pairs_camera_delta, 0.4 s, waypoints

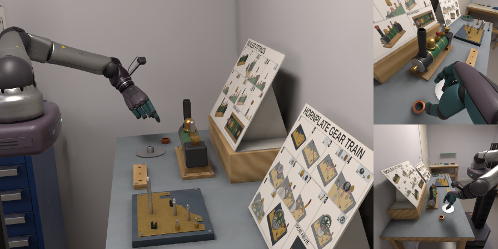R -111 -27 1859, 54 76 37, 30 24 -92, 31, tips 15 16 124, 15 79 125, 6 44 74, -10 40 66, -21 40 60. Base. Camera 584, -6 -96 -27

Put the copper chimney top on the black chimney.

position x=-4 y=+27 z=+28 rotation rx=+0.3 ry=+5.3 rz=+1.4 grip=-1 thumb thumb_x=+0 thumb_y=+0 thumb_z=+0 index index_x=-1 index_y=+0 index_z=+0 middle middle_x=+0 middle_y=+0 middle_z=+0 ring ring_x=+0 ring_y=+0 ring_z=+0 little little_x=+0 little_y=+0 little_z=+0 | base forward=+0 left=+0 turn_left=+0.0
